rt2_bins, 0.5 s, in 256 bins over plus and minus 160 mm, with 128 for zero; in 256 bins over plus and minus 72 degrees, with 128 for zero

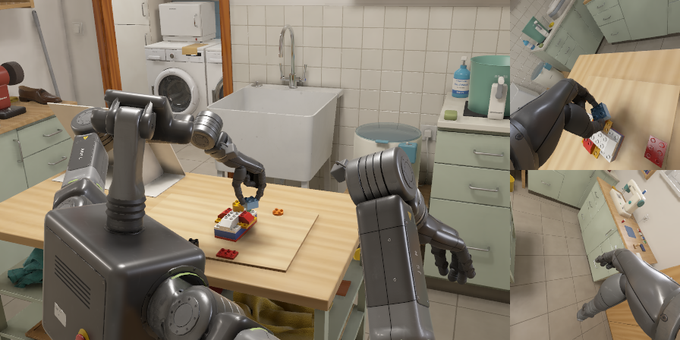R 330 -406 232, 0 0 -100, 98 -20 0, 96, tips 15 -12 123, 21 106 124, 4 106 125, -13 107 122, -28 104 102. L 493 188 123, 0 0 -100, -98 22 0, 15, tips 15 -26 124, 15 -66 125, 7 -45 62, -10 -42 56, -22 -42 51. Base. Camera -296 -776 687, 60 71 -36, 76 -65 -3

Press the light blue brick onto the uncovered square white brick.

0 128 128 128 128 128 128 0 128 128 128 128 128 128 128 128 128 128 128 128 128 128 128 120 157 128 128 128 69 254 128 128 128 128 128 128 128 128 128 128 128 128 128 128 128 128 128 128
